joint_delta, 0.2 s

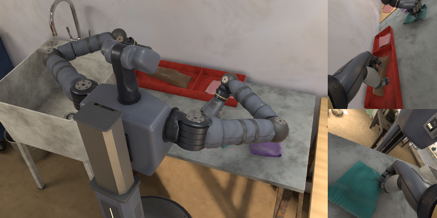R joints 66 48 -73 107 114 -101 -98, 362 -184 36, -5 2 -100, -94 34 5, 0, tips 15 39 123, 16 55 124, 7 45 63, -10 43 56, -22 42 51. L joints 88 68 -82 114 101 -55 -21, 497 211 152, 12 -4 -99, -46 89 -9, 24, tips 15 -20 124, 15 -74 125, 6 -43 74, -10 -40 66, -21 -39 59. Torso joints 606. Base. Camera -631 -555 1141, 62 38 -68, 48 -88 -6

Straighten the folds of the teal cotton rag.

R501501501504498503501500t500504499i501496498m500500500r500500500l500499500 L500500500500500500500501t500500500i500500500m500499500r500500500l501500500 B500500500
